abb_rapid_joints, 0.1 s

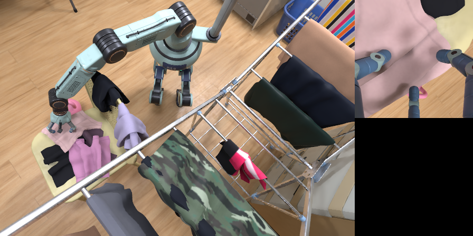R joints 51 65 56 26 29 38, 465 -590 498, 28 -27 -92, -30 -94 19, 75, tips 0 -46 146, 39 23 147, -39 23 146. Torso joints 6. Camera 745 -54 1552, -34 8 -94, -4 99 10
MoveAbsJ [50.9,65.0,55.7,25.6,29.3,38.0], vmax, fine, tool0;
g_MoveTo 75.2;
Set_thumb [0.0,-45.8,146.4];
Set_index [39.3,22.6,146.7];
Set_middle [-39.5,23.1,146.4];
Set_torso [6.1];

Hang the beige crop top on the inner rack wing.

MoveAbsJ [50.8,65.6,55.4,25.8,29.0,37.9], vmax, fine, tool0;
g_MoveTo 75.0;
Set_thumb [0.0,-45.7,146.0];
Set_index [39.1,22.6,146.2];
Set_middle [-39.5,23.2,146.3];
